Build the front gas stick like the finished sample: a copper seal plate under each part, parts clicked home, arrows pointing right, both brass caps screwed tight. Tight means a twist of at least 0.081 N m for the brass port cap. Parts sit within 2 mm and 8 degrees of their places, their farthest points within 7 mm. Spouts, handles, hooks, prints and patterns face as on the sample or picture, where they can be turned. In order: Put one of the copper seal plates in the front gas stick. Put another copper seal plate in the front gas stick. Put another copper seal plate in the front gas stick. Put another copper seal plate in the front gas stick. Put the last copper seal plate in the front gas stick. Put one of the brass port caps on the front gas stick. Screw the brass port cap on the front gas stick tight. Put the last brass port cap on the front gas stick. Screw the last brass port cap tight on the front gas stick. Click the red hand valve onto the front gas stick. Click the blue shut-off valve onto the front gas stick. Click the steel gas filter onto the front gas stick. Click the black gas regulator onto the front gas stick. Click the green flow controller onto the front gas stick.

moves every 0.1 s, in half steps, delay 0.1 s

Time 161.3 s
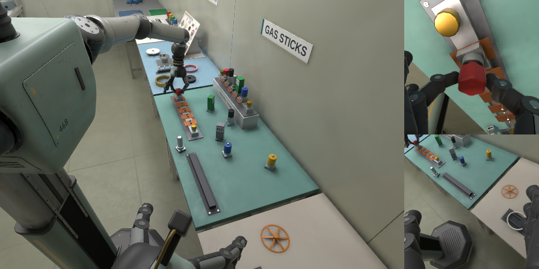C542 R497584287527558577590513458126t500425645i523574647m500574647r477574647e409570213 L467676541494598479598502478028t500524644i523422645m500479645r477423645e436573500

L497522497
L496524499
L496524499
L497522497500502503500
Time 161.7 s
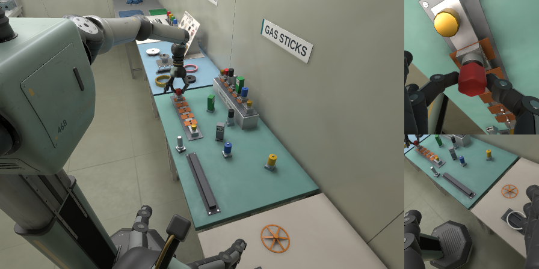C542 R497584286527558577590513458126t500425645i523574647m500574647r477574647e409570213 L467676541494598479598501479028t500524644i523422645m500479645r477423645e437574499

L497514497
L496504499
L494496497
L494488497
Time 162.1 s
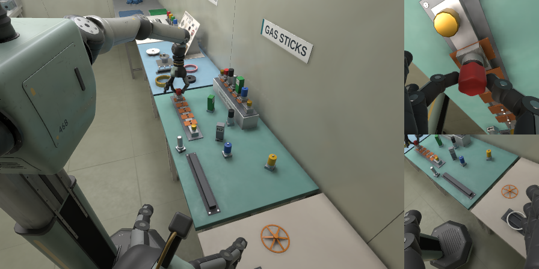C542 R497584287527558577590513458126t500425645i523574647m500574647r477574647e409570213 L467676541493598480598502478028t500524644i523422645m500479645r477423645e437574499

L494488497
hold
hold
L496492496t500474490m500536482
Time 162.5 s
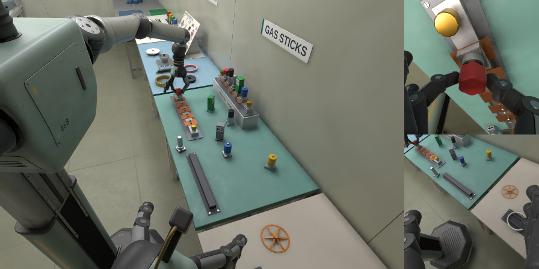C542 R497584287527558577590513458126t500425645i523574647m500574647r477574647e409570213 L467676541493598479597503478028t500525644i523422645m500479645r477423645e435573500

Lt500491498m500513496
Lt500501500m500500501
Lm500499500
Lt500500499
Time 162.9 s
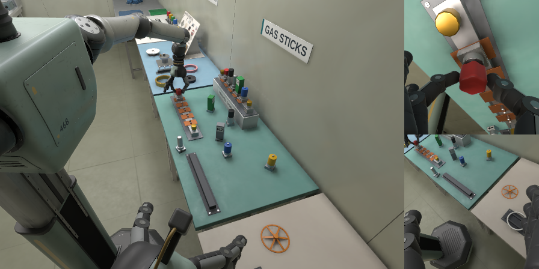C542 R497584287527558577590513458126t500425645i523574647m500574647r477574647e409570213 L467675541493598480598503478032t500527645i523422645m500478646r477423645e435572500

L497492497m500500499
L497478497t500501499m500498499
L500462494499498499500t500506500i500492496m500491500r500492496
L511454472499486499500t500509501i500486492m500491501r500486493
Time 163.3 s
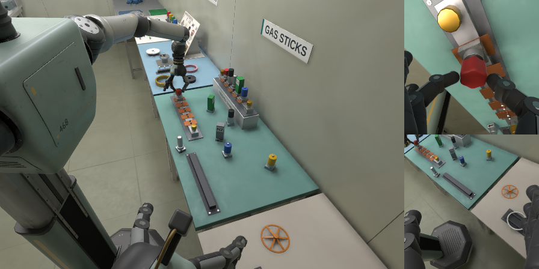C542 R497584287527558577590513458126t500425645i523574647m500574647r477574647e409570213 L467672541493598479598503478035t500529644i523422645m500476645r477422645e434571500

L526456444497472500500t500506501i500484491m500493501r500486492
L537470418493458501500t500502501i500487491r500487491
L547486403490450499500i500489492m500498500r500488491
L551496396490446499500i500496496
